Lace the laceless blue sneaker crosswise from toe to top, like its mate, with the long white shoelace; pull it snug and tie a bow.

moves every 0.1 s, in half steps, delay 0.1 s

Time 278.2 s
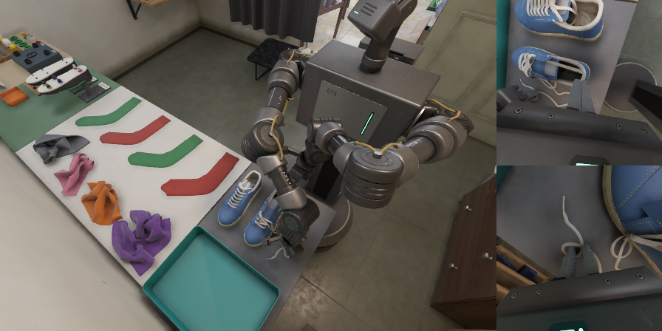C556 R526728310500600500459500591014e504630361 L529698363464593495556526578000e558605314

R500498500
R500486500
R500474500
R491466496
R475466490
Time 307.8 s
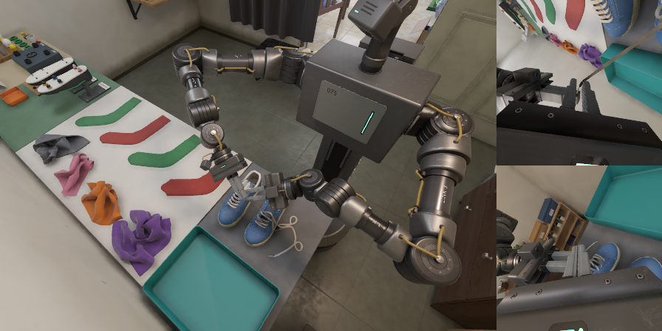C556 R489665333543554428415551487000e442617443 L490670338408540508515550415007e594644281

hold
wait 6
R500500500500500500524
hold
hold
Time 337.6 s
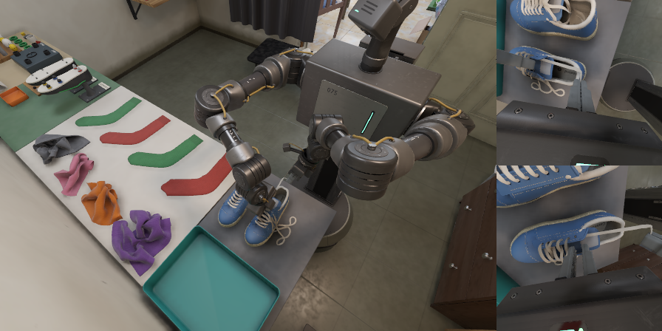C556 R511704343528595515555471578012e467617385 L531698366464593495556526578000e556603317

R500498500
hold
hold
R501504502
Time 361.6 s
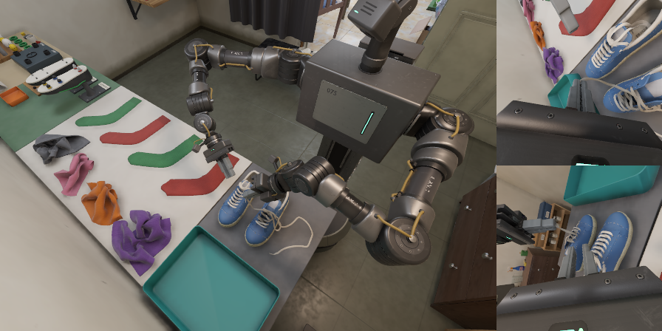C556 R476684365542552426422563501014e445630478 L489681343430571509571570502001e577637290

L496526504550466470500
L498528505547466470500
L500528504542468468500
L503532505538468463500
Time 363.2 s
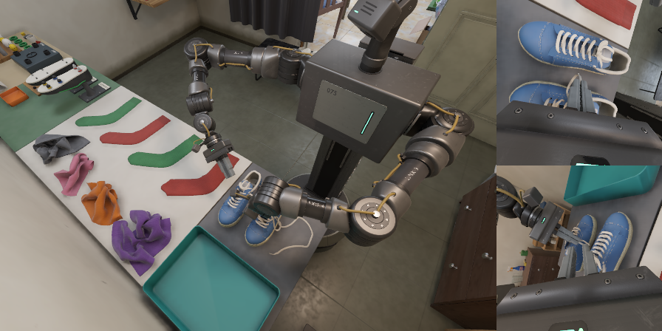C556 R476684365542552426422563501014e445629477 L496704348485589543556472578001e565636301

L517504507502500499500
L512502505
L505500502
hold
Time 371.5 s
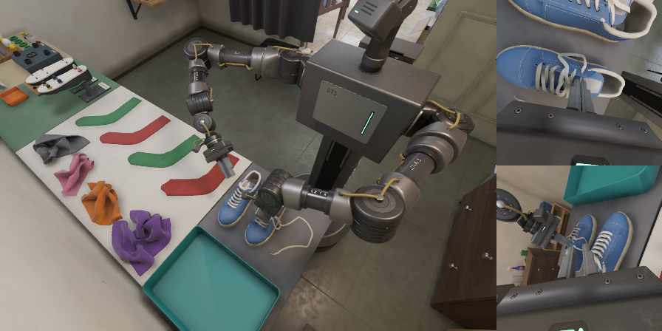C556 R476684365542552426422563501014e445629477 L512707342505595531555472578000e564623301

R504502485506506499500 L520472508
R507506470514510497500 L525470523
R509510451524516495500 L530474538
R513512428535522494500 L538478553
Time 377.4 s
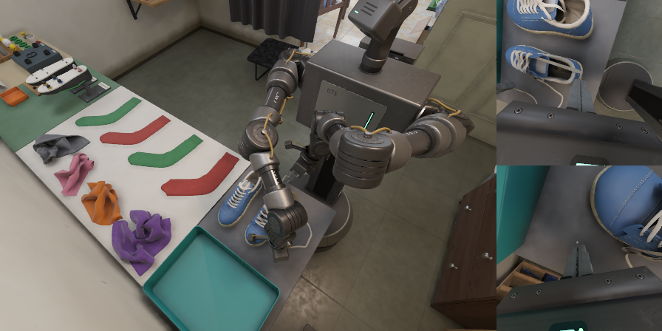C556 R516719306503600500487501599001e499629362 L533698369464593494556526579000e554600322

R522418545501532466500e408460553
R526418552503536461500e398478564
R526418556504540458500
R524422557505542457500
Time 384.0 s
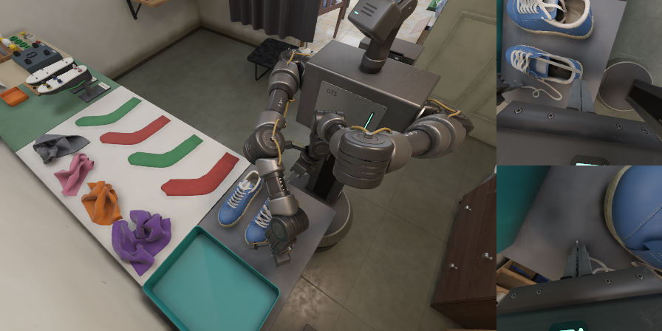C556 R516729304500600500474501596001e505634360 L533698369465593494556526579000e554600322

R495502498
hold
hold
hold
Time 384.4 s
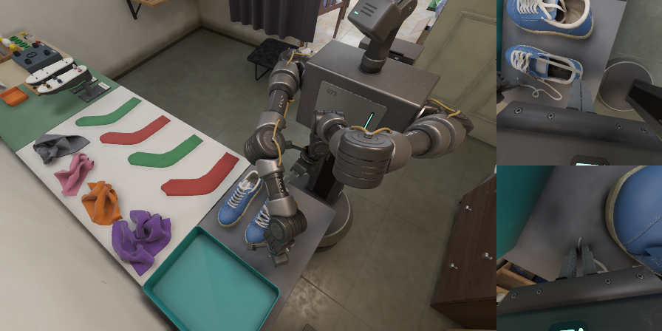C556 R515730304500600500474500596011e506635360 L533698369465593494556526579000e554601322

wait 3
R500496500
R500484500
R500472500
R500476500
hold
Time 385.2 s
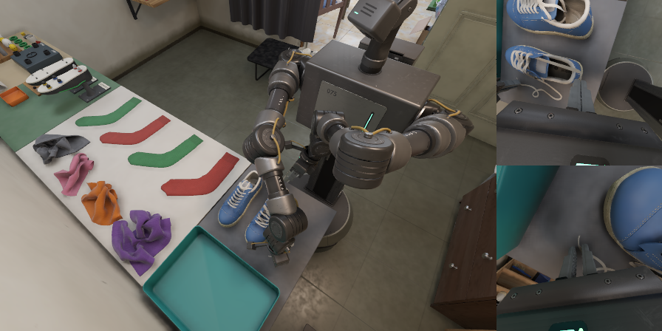C556 R515726304500600499474501597011e505633360 L533698369465593494556526579000e554601322

R501498502
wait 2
R500502500500498500503
R500506500500494500500
R500510500500490500500
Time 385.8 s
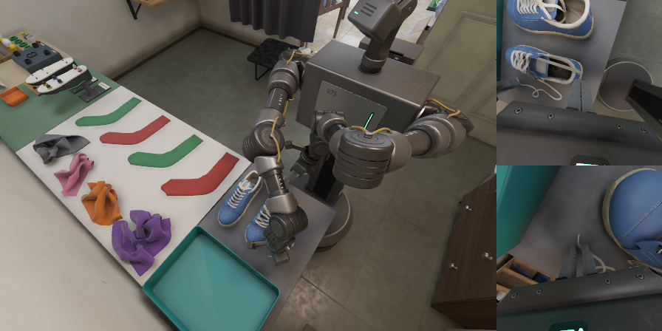C556 R515726304500600500473500596011e505632360 L533698369465593494556526579000e554601322

R497514499500488500500
R497516499500490500500
R500518500
R501516502
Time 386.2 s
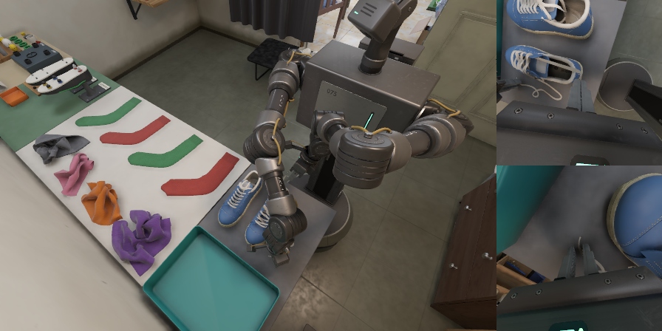C556 R514728304500600500466500594014e505633360 L533698369465593494556526579000e554601322

R500512500500498500485
hold
hold
hold
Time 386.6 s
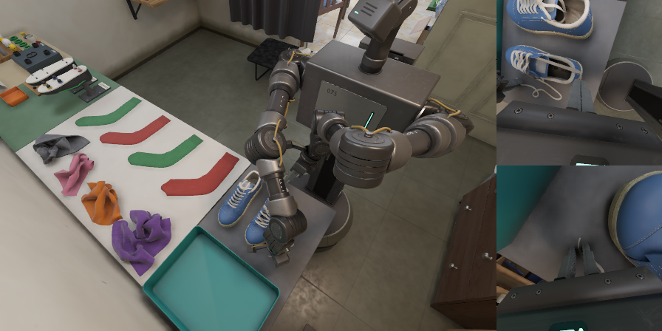C556 R515730304500600500465500594008e506635360 L533698369464593494556526579000e554600322

hold
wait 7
R499496498
R499486498
R499470498
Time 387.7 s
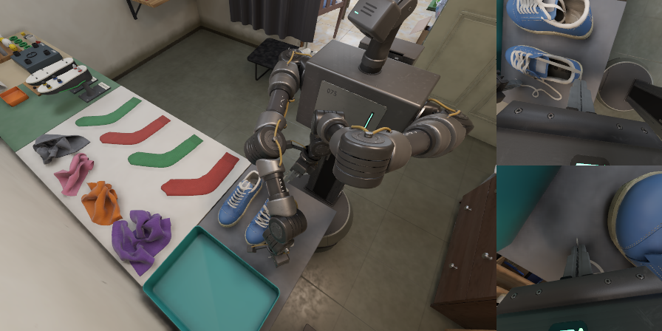C556 R515730304500600500465500594001e506635360 L533698369464593494556526579000e554601322

R501456502500502500500
R506442508502508495500
R510430515502514490500
R513426527504524480500e445448525
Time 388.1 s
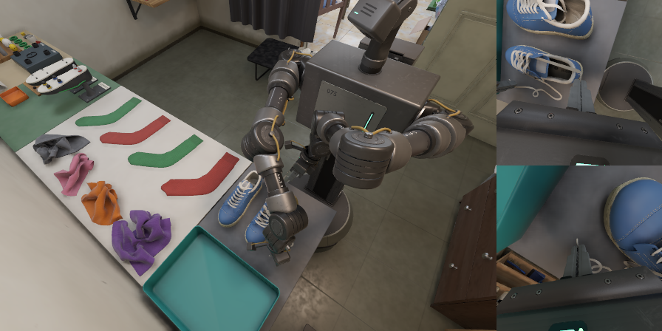C556 R515722304501600500467501594001e503629361 L533698369464593494556526579000e554600322

R519424538504534473500
R524422548505544466500
R527420554505550462500
R527418558506552459500
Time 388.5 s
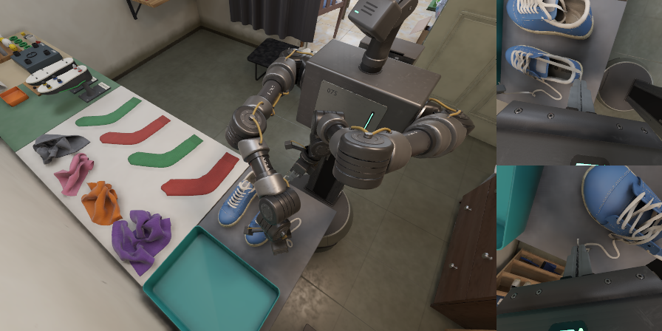C556 R518707311517599500488502599001e490621367 L533698369464593494556526579000e554601322

R525422559508554458500
R521428561511554459500
R520436562513554460500
R513452558516550465500
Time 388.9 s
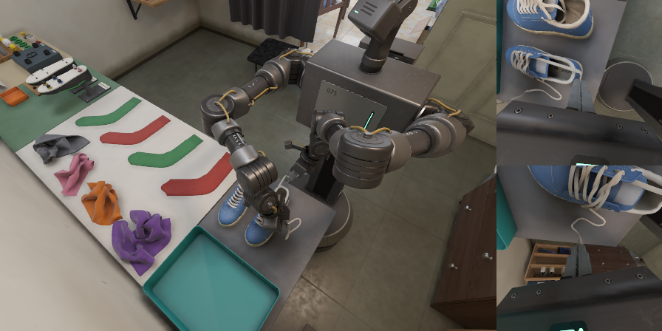C556 R523692322541591494524496597001e470623382 L533698369464593494556526579000e554601322

R507468555516546470500
R502490544516538474500
R499510530515528481500
R497528513513516489500
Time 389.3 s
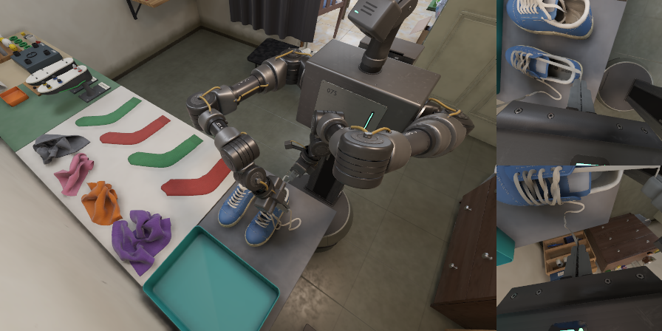C556 R524685332556582487550480584001e458630396 L533698369464593494556526579000e554600322

R496536502509508496500
R496534496
R496526496502500499500
hold
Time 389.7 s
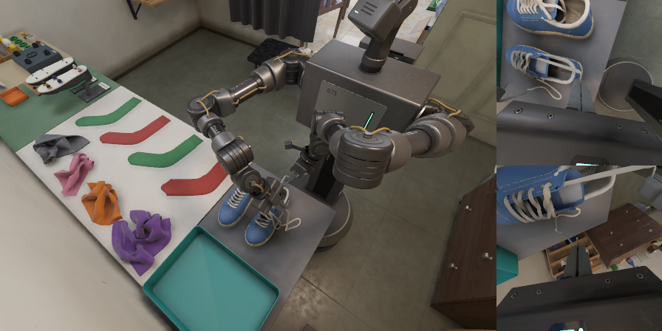C556 R524691334559580488555472579001e457636398 L533698369465593494556526579000e554600322

R500506500
hold
hold
hold
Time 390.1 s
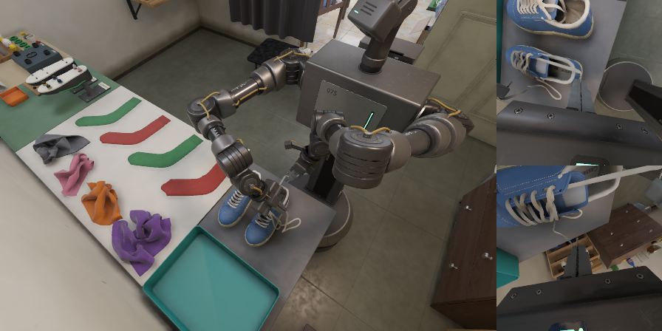C556 R523693333559580488555471579001e457637398 L533698369465593494556526579000e554600322

hold
hold
hold
hold
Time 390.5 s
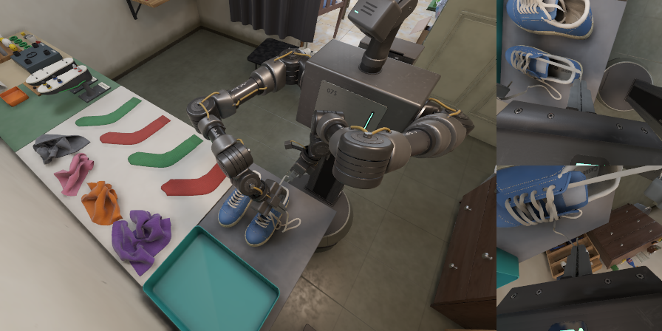C556 R523693333559580488555471579001e457637398 L533698369465593494556526579000e554600322

hold
R498514501
R497528499
R496538500e501516497
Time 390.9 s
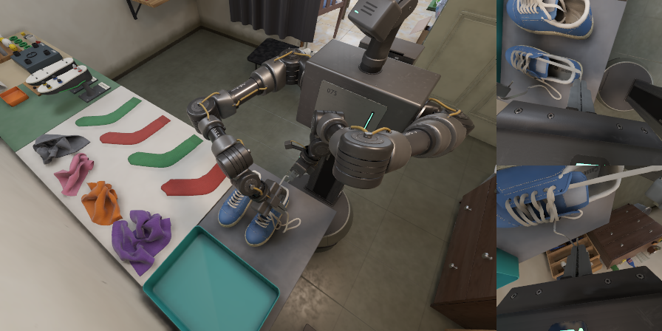C556 R523694333559580488554471579001e457637398 L533698369465593494556526579000e554600322

R496536500e500510500
R496532502e500514500
R497528504
R497518504
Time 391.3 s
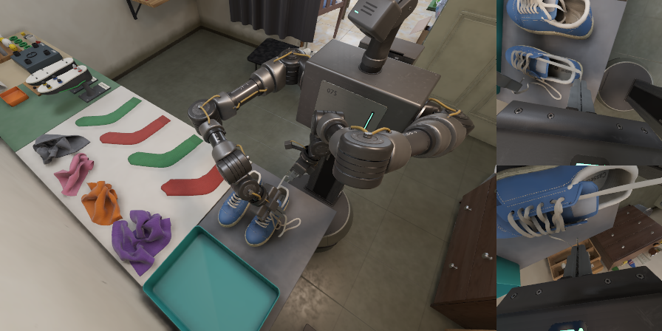C556 R522701333559580488554471579001e457640398 L533698369465593494556526579000e554600322

hold
R500502500
hold
hold
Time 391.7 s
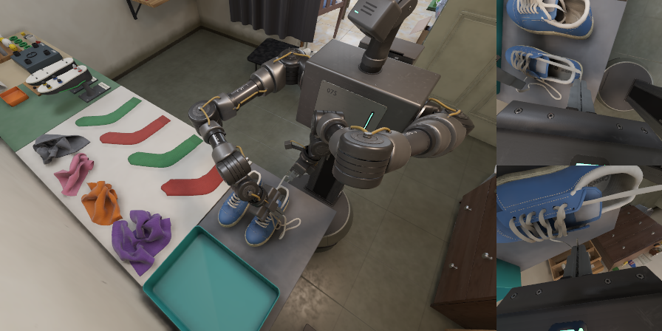C556 R522703334559580488555471579001e457642399 L533698369465593494556526579000e554600322

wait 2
R501500502497498499500
R499500503492496497500
R497502504487494496500
R496502504483492493500
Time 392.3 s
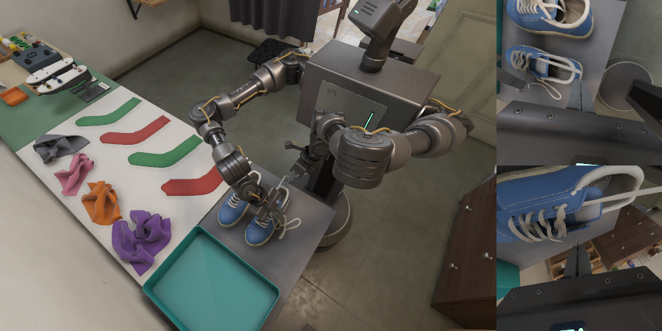C556 R522703334560579487553473580001e457643399 L533698369465593494556526579000e554600322

R496504506483490493500
R495504507485492492500
R497506508488494495500
R495506507
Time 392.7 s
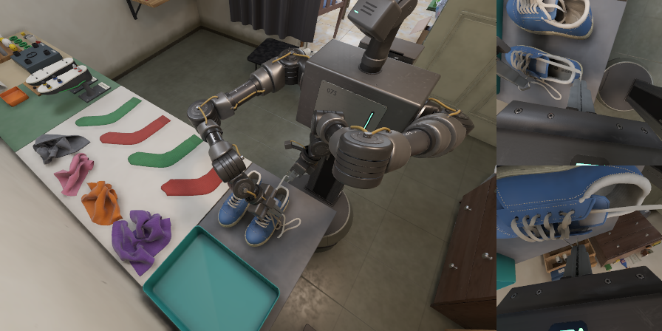C556 R521703335564575482548479585001e454646405 L533698369465593494556526579000e554600322

R496506506499500498500
R494506505504502498500
R494508505506506499500
R492508506509508500500
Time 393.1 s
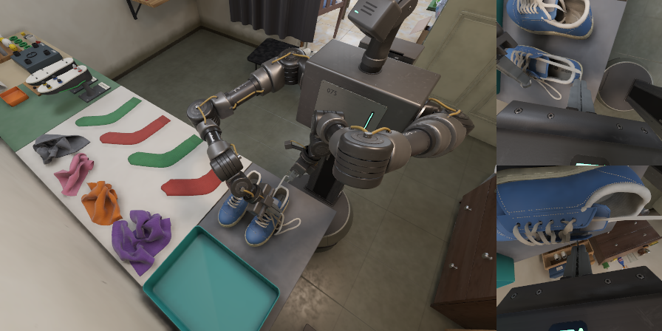C556 R520705336566573481547480586001e453648407 L533698369465593494556526579000e554600322

R495506507509508500500
R494504505509508500500
R496502504506506499500
R496502502504504500500
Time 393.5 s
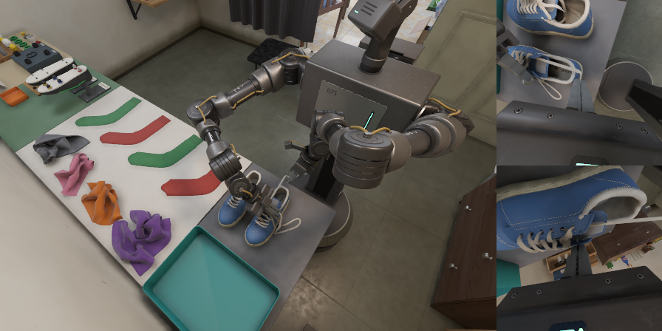C556 R519706337565574482551475582001e453648408 L533698369465593494556526579000e554600322

hold
hold
hold
R502500499500502500510
hold
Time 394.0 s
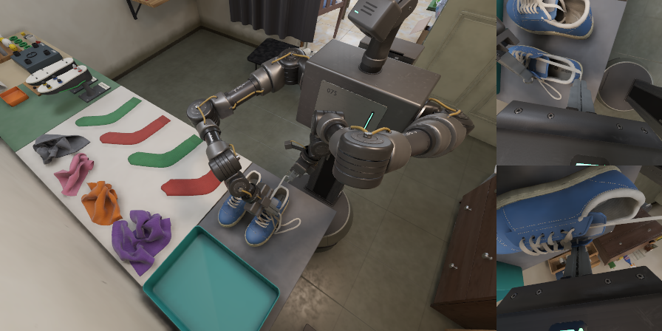C556 R518706337564574482552474581001e453648408 L533698369465593494556526579000e554600322

R501500502
hold
hold
hold
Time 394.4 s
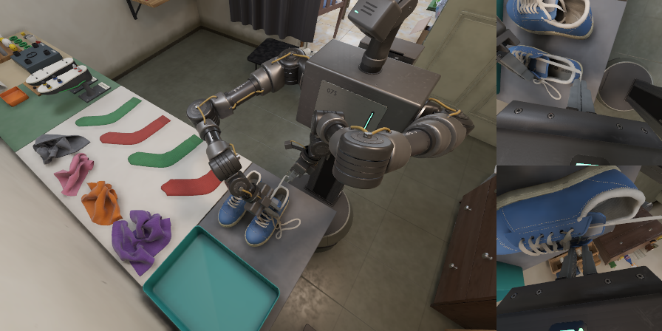C556 R518706338564574482553474580011e453648408 L533698369465593494556526579000e554600322

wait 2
R500498500
R497494499
R494490501501498502500
R490486503504498504500
R491486504507496510500
R489486505512496514500
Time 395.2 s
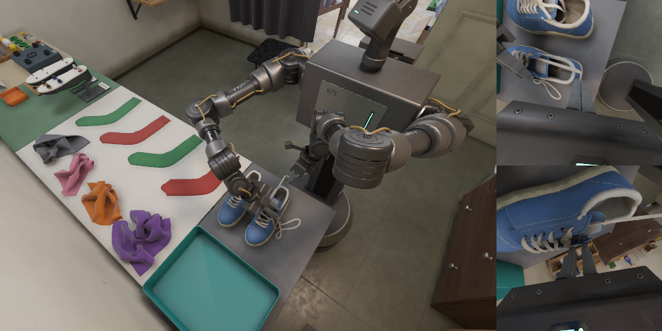C556 R517705338564575483553473581011e453646408 L533698369465593494556526579000e554600322

R490488507515494521500
R494492510520492526500e522442446
R496496509521490530500e530428436
R496496509524492530500e538420434
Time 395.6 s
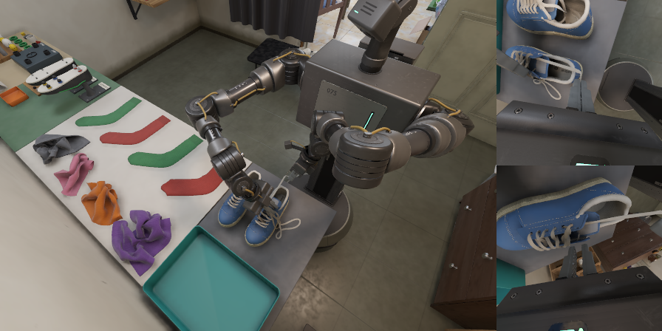C556 R515702339554584493553473580011e455638401 L533698369465593494556526579000e554600322

R493496513522492531500e544424440
R492498515521492528500e539428449
R491500518516494523500e537442462
R491500518513496516500e526452476
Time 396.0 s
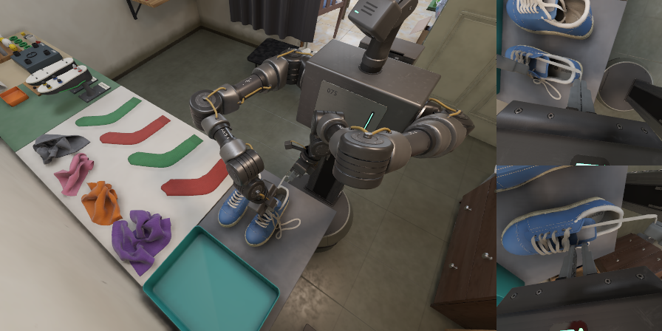C556 R514702341536593509554471579011e463624390 L533698369465593494556526579000e554601322

R493502517508496512500
R494502514
R496502511
hold
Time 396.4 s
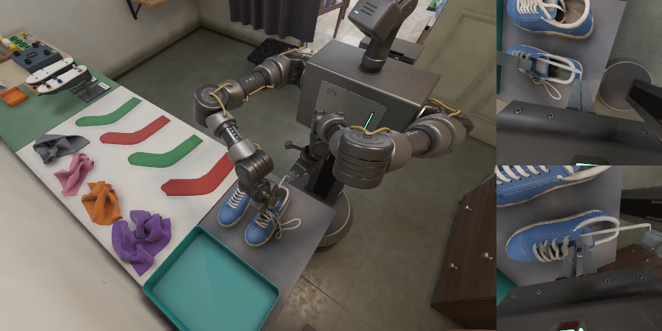C556 R513702345528595515555471579011e466617386 L533698369465593494556526579000e554600322

hold
hold
R501504502
R501508502
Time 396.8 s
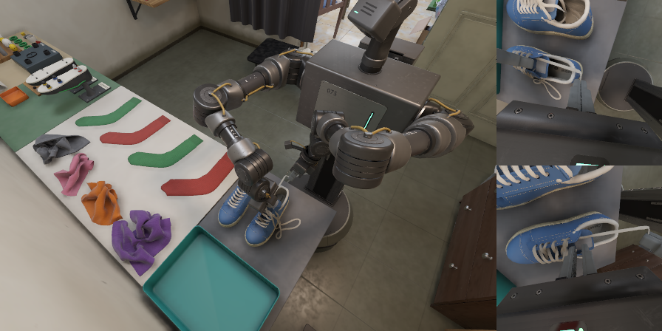C556 R513703345528595515555471579011e466618387 L533698369465593494556526579000e554600322

R499512503
R498514501500500500509
R497518499
R498518496
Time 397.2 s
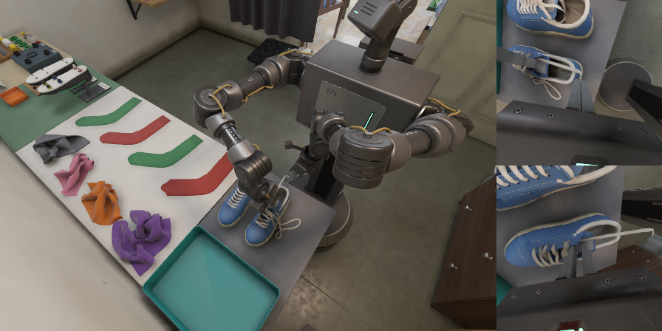C556 R512705346528595515555471579011e465619387 L533698369465593494556526579000e554600322

R496514493
R496508491
R496506493
R501506493
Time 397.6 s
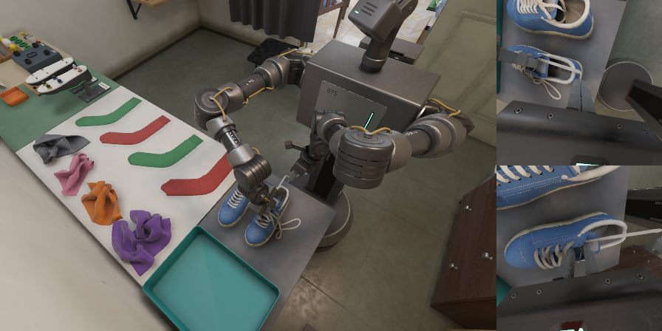C556 R512707344528595515555471579020e466621386 L533698369464593494556526579000e554600322

R508504494
R512504492
R512502492
R512500492
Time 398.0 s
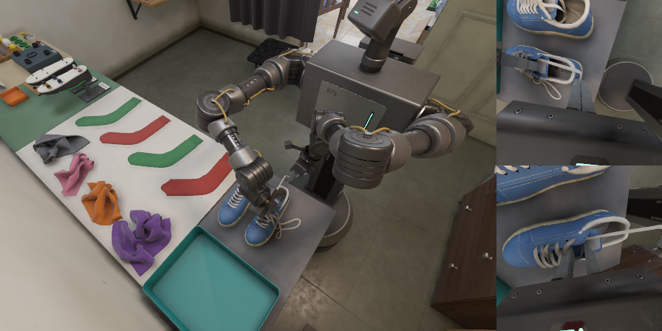C556 R513708343528595515555471579020e467621385 L533698369465593494556526579000e554601322

R511500495
R507500496
R504500498
hold
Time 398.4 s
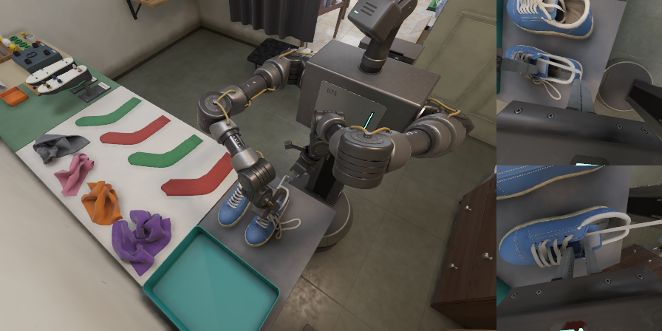C556 R515708342528595515555471579020e469622383 L533698369465593494556526579000e554600322

hold
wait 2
R500500500500500500479
hold
hold
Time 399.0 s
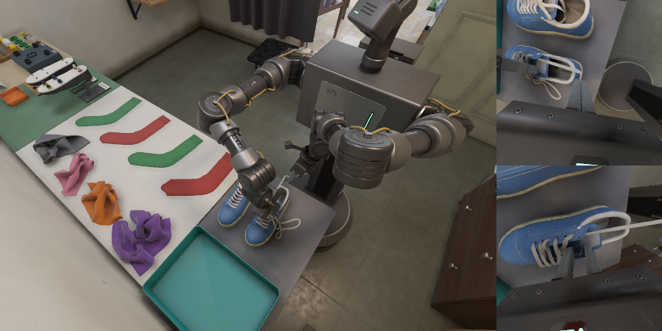C556 R515708342528595515555471579020e469622383 L533698369465593494556526579000e554600322

hold
hold
hold
R502500499
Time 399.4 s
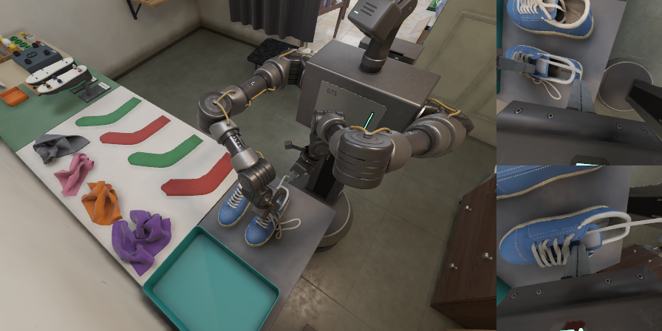C556 R515708342528595515555471579000e469622383 L533698369465593494556526579000e554600322

hold
hold
hold
hold
R502502499
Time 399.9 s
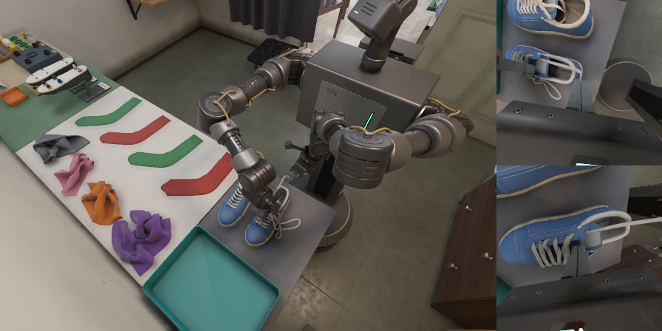C556 R515708341528595515555471579000e469622383 L533698369465593494556526579000e554600322

hold
hold
R498500501
R496498502
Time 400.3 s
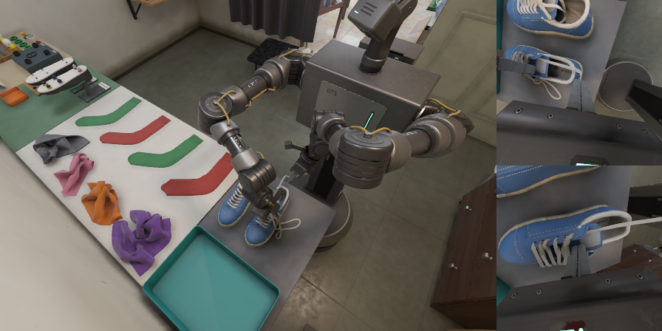C556 R515708341528595515555471579000e469622383 L533698369465593494556526579000e554600322

R491496504
R488494508
R485490510
R482482509
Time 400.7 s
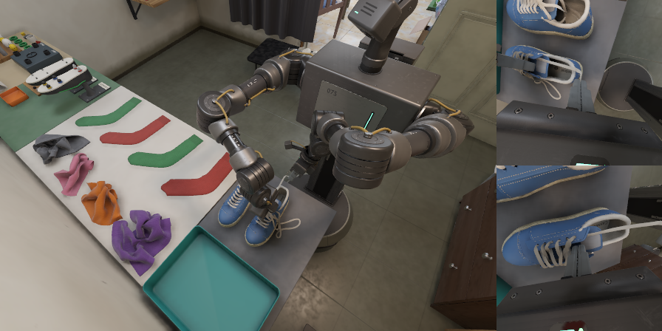C556 R513708342528595515555471579000e468622384 L533698369465593494556526579000e554601322

R478472509
R474460506e492464515
R470450508e496440518
R466440508e494434523
